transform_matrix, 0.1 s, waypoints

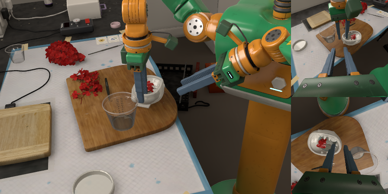R 220 -276 60, -1 0 -100, 94 34 -1, 26. L 213 -155 121, 18 -80 -58, -97 -22 0, 26. Camera 772 130 551, -66 -47 -59, -55 84 -6
right matrix: -0.337 0.941 -0.008 0.220 0.941 0.337 0.002 -0.276 0.005 -0.007 -1.000 0.060; gripper: 0.026
left matrix: 0.130 -0.975 0.181 0.213 -0.561 -0.223 -0.797 -0.155 0.817 0.002 -0.576 0.121; gripper: 0.026

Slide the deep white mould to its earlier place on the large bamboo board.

right matrix: -0.332 0.943 -0.007 0.220 0.943 0.332 0.002 -0.276 0.004 -0.006 -1.000 0.059
left matrix: 0.130 -0.974 0.184 0.213 -0.560 -0.226 -0.797 -0.156 0.818 0.001 -0.575 0.120
